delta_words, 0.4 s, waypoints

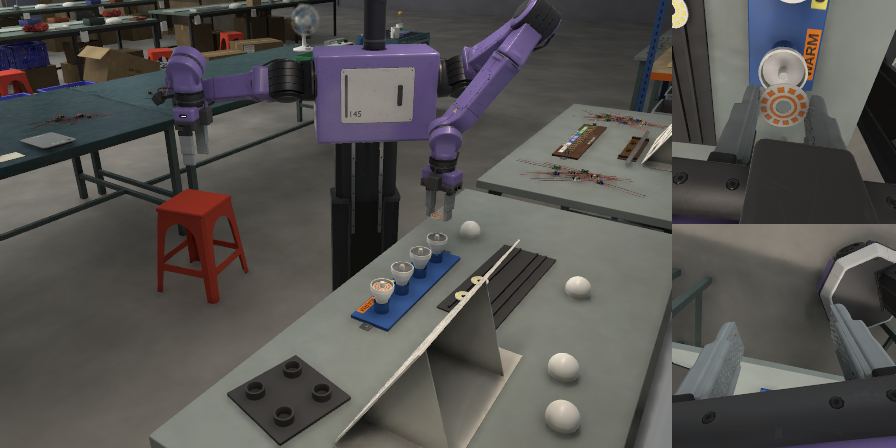R -344 443 1320, 0 100 0, 16 0 99, 75. L 265 620 1352, 0 100 0, -76 0 65, 41. Base. Camera 770, 0 43 90, 100 1 0

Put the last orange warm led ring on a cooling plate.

R right 0 L down 11 near 1 tipaway 0 close 5 B500500500
